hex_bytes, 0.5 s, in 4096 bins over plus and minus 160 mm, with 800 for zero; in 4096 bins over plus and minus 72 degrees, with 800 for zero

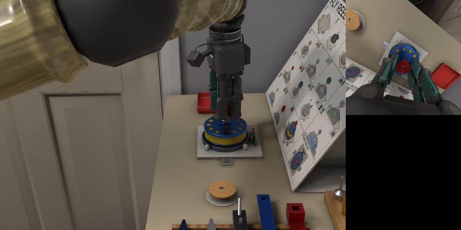R 87 454 860, 0 100 0, -22 0 97, 36. Camera 548, -3 48 88, 100 6 0

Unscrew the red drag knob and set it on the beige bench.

7FD7FE804803801B87A20
